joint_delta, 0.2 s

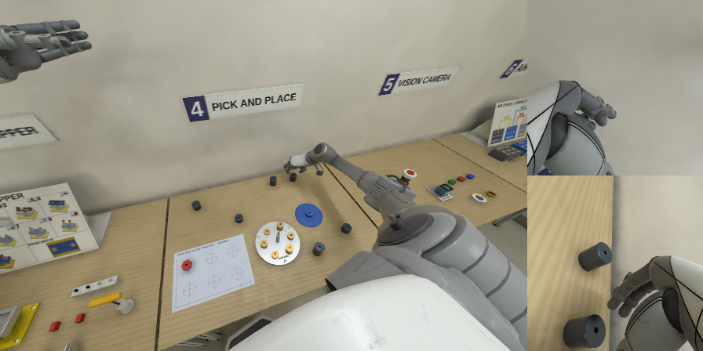R joints 22 53 -20 51 -81 45 85, 662 -546 73, 30 -24 -93, 63 78 0, 50, tips 13 18 134, 25 84 135, 6 84 135, -11 44 71. L joints 58 47 -20 109 76 -37 99, 694 75 713, -6 -99 9, -100 6 1, 104, tips 9 10 133, 25 -112 135, 7 -113 135, -11 -113 131. Torso joints 901. Camera 127 -42 762, 61 -35 -71, -49 -87 0

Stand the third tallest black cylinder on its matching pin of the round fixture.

R508471500455508490457499t500499500i500500500m500500500r500500500 L500500500501500500501500
